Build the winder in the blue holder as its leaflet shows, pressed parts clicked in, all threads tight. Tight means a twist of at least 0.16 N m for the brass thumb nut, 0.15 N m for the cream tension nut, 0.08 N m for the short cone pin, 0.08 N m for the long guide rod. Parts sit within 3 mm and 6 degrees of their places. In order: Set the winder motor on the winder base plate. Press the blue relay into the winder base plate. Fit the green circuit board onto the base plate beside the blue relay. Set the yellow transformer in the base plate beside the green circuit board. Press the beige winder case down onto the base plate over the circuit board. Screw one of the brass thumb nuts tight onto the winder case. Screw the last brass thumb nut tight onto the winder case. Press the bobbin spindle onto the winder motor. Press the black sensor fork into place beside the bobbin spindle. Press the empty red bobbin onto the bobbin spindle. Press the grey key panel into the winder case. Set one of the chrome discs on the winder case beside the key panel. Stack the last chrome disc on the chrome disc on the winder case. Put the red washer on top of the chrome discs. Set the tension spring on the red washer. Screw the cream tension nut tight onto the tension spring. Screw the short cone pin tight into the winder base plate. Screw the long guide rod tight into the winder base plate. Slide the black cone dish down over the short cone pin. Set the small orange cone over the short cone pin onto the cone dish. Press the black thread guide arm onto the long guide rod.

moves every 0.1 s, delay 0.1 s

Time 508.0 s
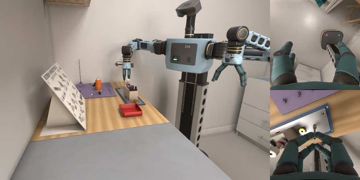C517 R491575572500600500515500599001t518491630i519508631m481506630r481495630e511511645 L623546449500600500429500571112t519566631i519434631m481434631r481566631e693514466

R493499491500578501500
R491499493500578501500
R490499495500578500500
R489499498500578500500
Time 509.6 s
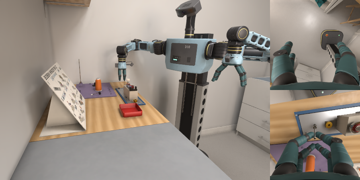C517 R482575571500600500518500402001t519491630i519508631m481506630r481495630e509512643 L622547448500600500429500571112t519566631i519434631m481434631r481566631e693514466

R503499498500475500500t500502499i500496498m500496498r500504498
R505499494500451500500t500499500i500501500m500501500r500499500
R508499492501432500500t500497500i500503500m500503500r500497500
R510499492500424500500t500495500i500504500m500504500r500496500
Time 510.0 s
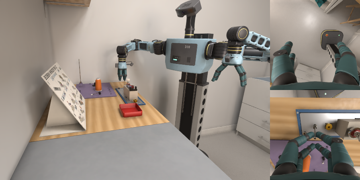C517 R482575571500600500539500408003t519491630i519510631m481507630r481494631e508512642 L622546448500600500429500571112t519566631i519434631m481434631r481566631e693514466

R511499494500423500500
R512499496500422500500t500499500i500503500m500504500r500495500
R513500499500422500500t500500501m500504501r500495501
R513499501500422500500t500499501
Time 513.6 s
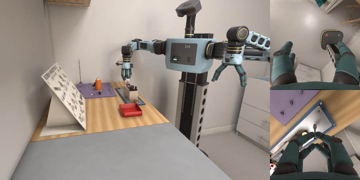C517 R490574570500600500547500588000t518492631i519508631m481506630r481495630e510511644 L622547448500600500429500571112t519566631i519434631m481434631r481566631e693514466

R491499495500578500500
R490500497500578501500
R489499500500578501500e496504497
R489499502500579501500e498504499
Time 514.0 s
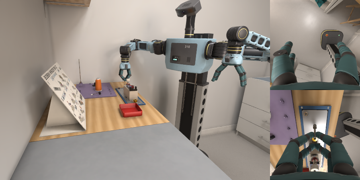C517 R487575568500600500598500521000t518492631i519508631m481506630r481495630e508512641 L622546448500600500429500571112t519566631i519434631m481434631r481566631e693514467

R490499505500579500500e500503501
R491499507500578500500e502501502
R492499509500578500500
R494499510500574500500
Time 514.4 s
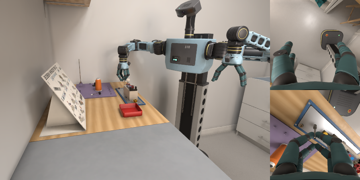C517 R484575569500600500578500437000t518492631i519508631m481506630r481495630e507512641 L622546448500600500429500571112t519566631i519434631m481434631r481566631e693515466

R497499508500554500500
Ri499483491
R500499502500511501500
Rt501512495i499483491
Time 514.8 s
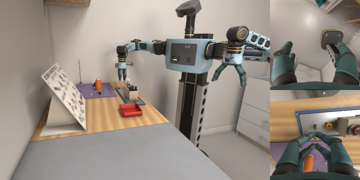C517 R482575571500600500521500402000t518492631i519508632m481506630r481495630e509512642 L622546449500600500429500571112t519566631i519434631m481434631r481566631e693515466

Ri499483491
Ri499483491
R502499499500487500500t500506498i499491496m500493497r500507497
R504499495499463499500t499500500i500499500m500501500r500501500
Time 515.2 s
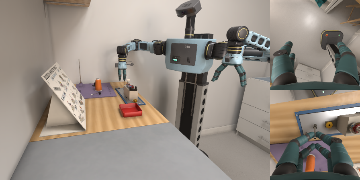C517 R482575572500600500519501402000t518492631i519509632m481506630r481495630e509512643 L622546448500600500429500571112t519566631i519434631m481434631r481566631e693515466

R506499492499441499500t500498500i500502500m500502500r500498500
R509499491500428500500t500496500i500504500m500504500r500496500
R510500493500424500500t501494499i500506499m500505500r500493500
R512500495500422500500t501494499i500505499m500505500
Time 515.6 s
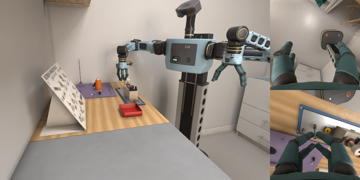C517 R483574569500600500565500424005t518489632i519511632m481508630r481492631e508512642 L622546448500600500429500571112t519566631i519434631m481434631r481566631e693515466

R512500497500422500500t500497499i500502499m500504500r500495500
R513499500500422500500m500503501
R513499503499422500500t500501500
R512499506499422500500e506499507
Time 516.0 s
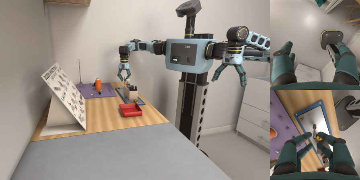C517 R487575568500600500600500502014t518484631i519515631m481513631r481486631e507512641 L622547448500600500429500571112t519566631i519434631m481434631r481566631e693515466

R511500508499422500500e508500508
R508500510500422501500
R506500511500422501500
R504499513500422500500
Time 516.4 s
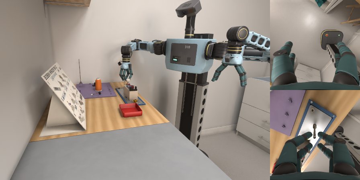C517 R490574569500600500561500579013t518485631i519515631m481515631r481486631e510512643 L622546448500600500429500571112t519566631i519434631m481434631r481566631e693515466

R502499513500422500500
R499499513500422500500e510498509
R496500512500422500500
R493500511500422500500
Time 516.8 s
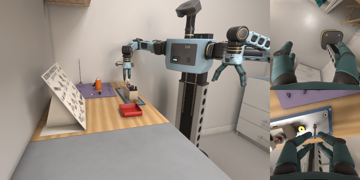C517 R491574573500600500478500598013t519485631i519515631m481515631r481486631e513510646 L622546448500600500429500571112t519566631i519434631m481434631r481566631e693515466

R492500509500422500500
R490500507500422500500
R489499504500422500500
R488500501500422500500e497503499
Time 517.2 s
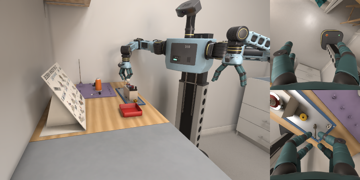C517 R489574576500600500411500545013t519485631i519515631m481515631r481486631e515509647 L622546448500600500429500571112t519566631i519434631m481434631r481566631e693514466

R489499499499422500500t500504500i500496500m500494499r500504500
R489500496499422500500
R493499497500448500500t500505500i500496500m500495500
R500500500500495501500t500505500i500496500m500496500r500504500
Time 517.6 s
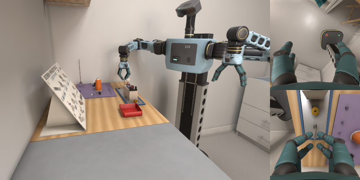C517 R485574576501600500409500460008t519488631i519512631m481511631r481488631e514510647 L622546448500600500429500571112t519566631i519434631m481434631r481566631e693514466

R507499504500540501500t500505500i500496500m500496500r500504500
R511500505500567500500t500499500i500496500m500495500r500504500
R513500503500576500500i500501500r500504500e505500504
R513500500500578499500t500503499i500497498m500498499r500501499e503503503
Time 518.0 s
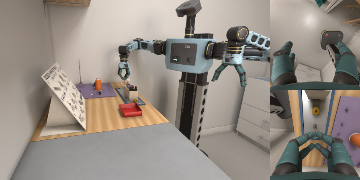C517 R485574577500600500403500474003t518491632i519510632m481507631r481492631e514509647 L622546448500600500429500571112t519566631i519434631m481434631r481566631e693514466

R512500498500578500500t500508497i500490496m500493496r500507496
R511499496500578500500t500512496i500484493m500487493r500513493
R510499493500578500500t500511495i500483492m500485492r500515493
R509499491500578500500
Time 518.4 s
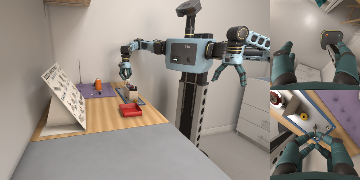C517 R489575576500600500419500558001t518492631i519509631m481505630r481493630e515510647 L622546448500600500429500571112t519566631i519434631m481434631r481566631e693514466

R506499490500578500500
R504499489500578500500
R501499489500578500500
R499499489500578500500
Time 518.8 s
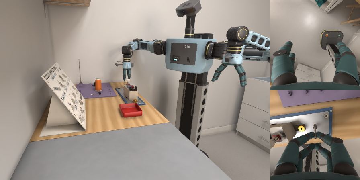C517 R491574572500600500493500600000t518492631i519509631m481505630r481494630e512510645 L622547448500600500429500571112t519566631i519434631m481434631r481566631e693514466

R496499490500578500500
R494499491499578500500
R492499494500578500500e492505493
R491499495500579500500e493506495
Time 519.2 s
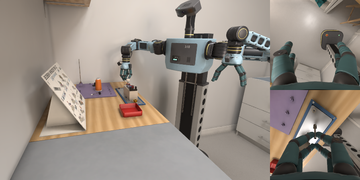C517 R489575569500600500573500569000t518492631i519509631m481505630r481494630e509511643 L622546448500600500429500571112t519566631i519434631m481434631r481566631e693514466

R490499498500579500500
R490499500500579500500
R490499503500578500500
R491499505500578500500
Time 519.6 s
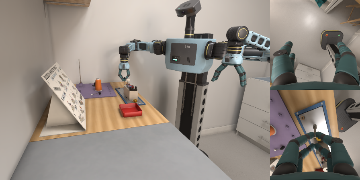C517 R486575568500600500599500487000t518492631i519509631m481505630r481494630e507512641 L622546449500600500429500571112t519566631i519434631m481434631r481566631e693514466

R492499507500578500500
R493499509500578500500
R496499509500565500500
R498499506500542500500
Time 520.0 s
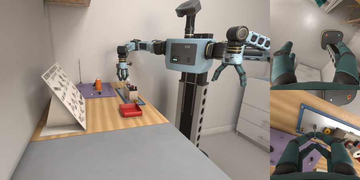C517 R483575570500600500553500415000t518492631i519509631m481505630r481494630e508512642 L622546449500600500429500571112t519566631i519434631m481434631r481566631e693514466

hold
hold
hold
hold
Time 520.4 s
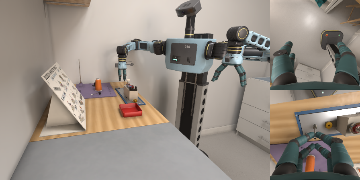C517 R482575571500600500519500402000t518492631i519509631m481505630r481494630e509511643 L622546449500600500429500571112t519566631i519434631m481434631r481566631e693514466

R502498496500475500500t501509496i499488495m500490495r500510495
R504498492500451500500t500503499i500496499m500496499r500504499
R507498490500431500500t500499500i500501500m500501500r500499500
R509499491500424501500t500497500i500503500m500503500r500497500
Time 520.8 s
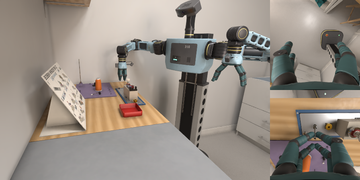C517 R482575571500600500539500408001t518492631i519509631m481505631r481493630e508511642 L622546449500600500429500571112t519566631i519434631m481434631r481566631e693514466

R511499493500422501500t500496499i500505499m500505499r500495499
R512500496500422500500t500495500i500506500m500507500r500495500e498503499
R513500499500422500500t500496500i500503500r500495501e500502501
R513500502500422500500t500498500m500505501e502502503
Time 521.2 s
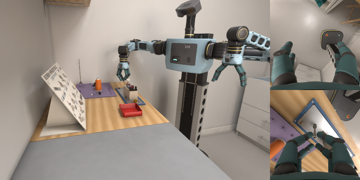C517 R485574568500600500595500470010t518487631i519513631m481510630r481489630e507512641 L622547448500600500429500571112t519566631i519434631m481434631r481566631e693514466

R512499505500422500500e505500505
R512499507500422500500
R510500509500422500500r500499500
R508500511500422500500
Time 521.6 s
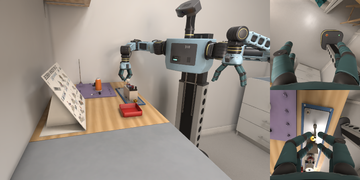C517 R489574568500600500584500555014t518485631i519515631m481514631r481486631e508512642 L622547448500600500429500571112t519566631i519434631m481434631r481566631e693515466

R505500512500422500500
R503499513500422500500
R500499512500422500500e510497510
R498499512500422500500e509499507
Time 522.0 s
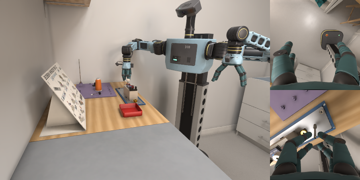C517 R491574572500600500511500599014t518485631i519515631m481515631r481485631e512510645 L622546448500600500429500571112t519566631i519434631m481434631r481566631e693515466

R495500511500422500500e508499507
R493500510500422500500e506499505
R490500508500422500500
R489499506500422500500
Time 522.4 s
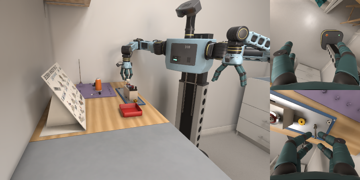C517 R490574575500600500430500571014t518485631i519515631m481515631r481485631e514510647 L622546448500600500429500571112t519566631i519434631m481434631r481566631e693515466

R489500503500422500500
R489500501500422500500t500505500i500495500m500495500r500505500
R489500498500422500500
R490499496500430500500t500505500i500495500m500494500r500505500
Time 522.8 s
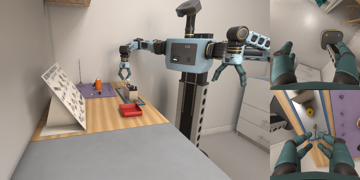C517 R486574577500600500400500491012t518486631i519514631m481514631r481486631e514509647 L622546449500600500429500571112t519566631i519434631m481434631r481566631e693514466

R496499498500471500500t500505500i500495500m500494500r500505500e497504499
R503499502500519501500t500505500i500495500m500494500r500505500
R509500504500557501500t500499500i500499500r500505500
R512500504500573501500t500504497i500494497m500495497r500505497
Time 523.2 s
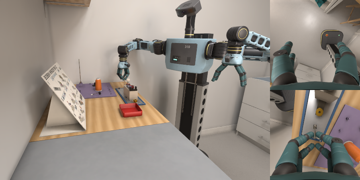C517 R484574576500600500415500448003t518490632i519509632m481507631r481492631e513510646 L622547448500600500429500571112t519566631i519434631m481434631r481566631e693514466

R513500502500577500500t500508496i500488494m500489494r500511494
R513500500500578500500t500511495i500483491m500485491r500515491
R512499497499578500500e500502499
R511499495499578500500r500514493e499504500
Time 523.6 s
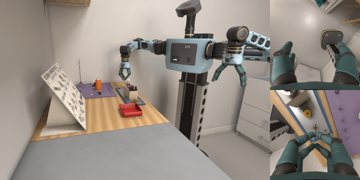C517 R488574576500600500404500529000t518492630i519508631m481505631r481494630e515509647 L622547448500600500429500571112t519566631i519434631m481434631r481566631e693514466

R510499493499578500500
R508499491500578500500
R506499489500578500500
R503499488500578500500
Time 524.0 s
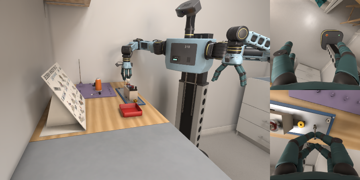C517 R490574574500600500462500592000t518492630i519508631m481505630r481494630e514510646 L622546449500600500429500571112t519566631i519434631m481434631r481566631e693514466

R500499488499578500500
R498499488499578500500
R496499489500578500500
R494499491500578500500
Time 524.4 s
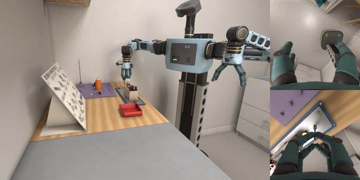C517 R490575570500600500547500588000t518492630i519508631m481505630r481494630e510511644 L622546449500600500429500571112t519566631i519434631m481434631r481566631e693514466

R491499493500578500500
R490499495500578500500
R489499497500578500500
R489499499500578501500
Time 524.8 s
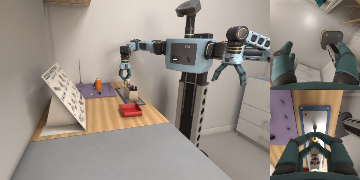C517 R487575568500600501598500520000t518492630i519508631m481505630r481494630e507512641 L622546449500600500429500571112t519566631i519434631m481434631r481566631e693514466

R489499502500578501500e499502501
R490498505500578501500e502502503
R491498507499578501500e504501505
R493498508499574500500e506499506
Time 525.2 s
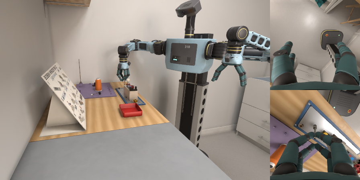C517 R484575569500600501577500437000t518492630i519508631m481505630r481494630e507512641 L622546449500600500429500571112t519566631i519434631m481434631r481566631e693515466

R496499506499554500500e504499504
R498499504500530500500
hold
hold
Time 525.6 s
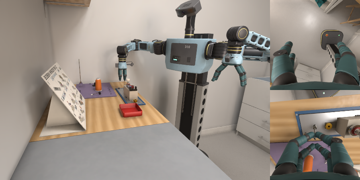C517 R482575571500600500521500402000t518492630i519508631m481505630r481494630e509512643 L623546449500600500429500571112t519566631i519434631m481434631r481566631e693514466

hold
hold
R501499497500479500500t500505498i500492497m500493497r500507497
R503499493500457500500t500499500i500499500m500501500r500501500
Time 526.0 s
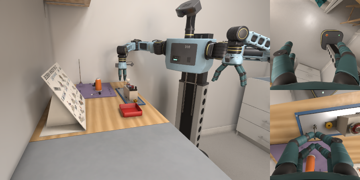C517 R482575571500600500519500402000t518492630i519508631m481505630r481494630e509512642 L623546449500600500429500571112t519566631i519434631m481434631r481566631e693514466

R505499491500439500500t500498500i500502500m500502500r500498500
R507499492500433500500t500496500i500504500m500504500r500496500
R509499494500433500500t500496500i500505500m500504500r500495500
R510499495500433500500i500504500m500503500
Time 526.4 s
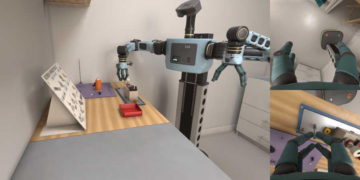C517 R483574569500600500567500426005t518488631i519510631m481508631r481492631e507512641 L622546448500600500429500571112t519566631i519434631m481434631r481566631e693514466

R511499497500433500500t500499500m500504500r500496500
R511500499500432500500m500504500r500497500
R511500502500432500500i500501500r500497500
R511500504500432500500t500505500i500495500m500496500r500504500
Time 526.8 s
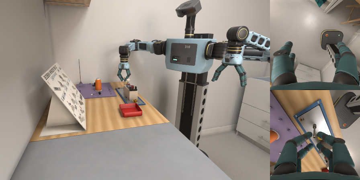C517 R486574567500600500600500493012t518486631i519514631m481512631r481487631e507512641 L622547448500600500429500571112t519566631i519434631m481434631r481566631e693514466

R510499506500432500500m500496500r500504500e505499506
R509499507500440500500i500495500m500496500e506501506
R504499503500475500500t500505500i500495500m500496500r500504500
R499499499500517500500t500499500i500499500m500496500r500504500
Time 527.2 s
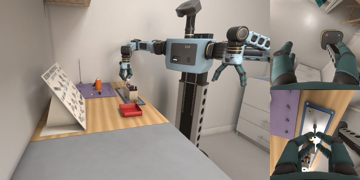C517 R489574569500600500577500564004t518490631i519510631m481510631r481490631e509512642 L622547448500600500429500571112t519566631i519434631m481434631r481566631e693514466

R494500496500549500500m500496500r500504500
R492500496500563500500t500502499i500497499m500499500r500501500
R490500497499567500500t500508497i500491496m500494497r500505497
R490499499499567500500t500511496i500485493m500489494r500511494
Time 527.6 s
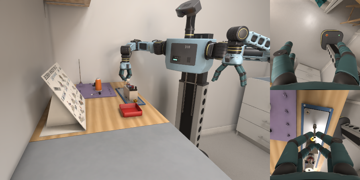C517 R488574568500600501593500536004t518489631i519509632m481507631r481493631e508512641 L622546448500600500429500571112t519566631i519434631m481434631r481566631e693514466

R490499502499568500500t500512495i500482491m500485492r500515492
R491499504500568500500r500514493
R492499505500568500500
R493499507500568500500m500487493
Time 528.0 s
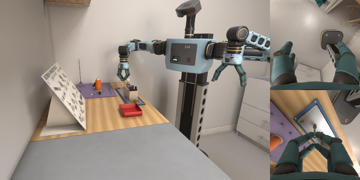C517 R485574568500600500592500461000t518491631i519508631m481505630r481494630e507512641 L622546448500600500429500571112t519566631i519434631m481434631r481566631e693514466

R494499509500567500500
R496499509500564500500
R498499507500546500500
R500499505500526500500
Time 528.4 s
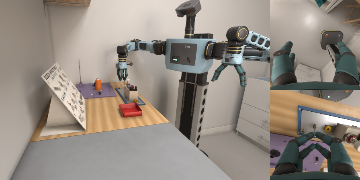C517 R482574570500600500540500409000t517491631i519507631m481505630r481494630e508512642 L622546448500600500429500571112t519566631i519434631m481434631r481566631e693514466

hold
hold
hold
hold
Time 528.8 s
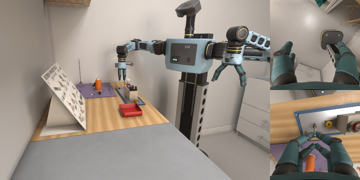C517 R481574571500600500518500402000t517492631i519507631m481505630r481494630e509511643 L622546448500600500429500571112t519566631i519434631m481434631r481566631e693514466

Rt501505498i500492497m500493497r500507497
Rt500499500i500499500m500499500r500499500
Rt500498500i500502500m500502500r500498500
Rt500496500i500504500m500504500r500496500
Rt500490500i500511499m500511500r500490500
Rt501488499i500514499m500512500r500488500
